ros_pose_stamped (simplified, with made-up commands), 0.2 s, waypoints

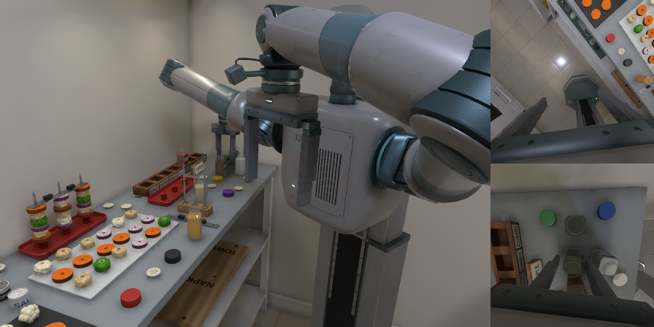R -121 -753 65, 0 0 -100, -37 93 0, 62. L 349 94 329, 0 0 -100, 0 -100 0, 128. Base. Camera 740 508 563, -58 -75 -32, -79 61 2
right_pose: {position: {x: -0.1206, y: -0.7533, z: 0.0648}, orientation: {x: -0.186, y: 0.983, z: 0.001, w: 0.002}}
right_gripper: {position: 0.0622}
left_pose: {position: {x: 0.3493, y: 0.0942, z: 0.3291}, orientation: {x: -1.000, y: 0.000, z: 0.001, w: 0.000}}
left_gripper: {position: 0.1280}
base: {forward: 0.0000, left: 0.0000, turn_left: 0.000}

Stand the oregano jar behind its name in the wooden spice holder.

right_pose: {position: {x: -0.1212, y: -0.7528, z: 0.0646}, orientation: {x: -0.186, y: 0.983, z: 0.002, w: 0.001}}
right_gripper: {position: 0.0355}
left_pose: {position: {x: 0.3492, y: 0.0942, z: 0.3291}, orientation: {x: -1.000, y: 0.000, z: 0.001, w: 0.000}}
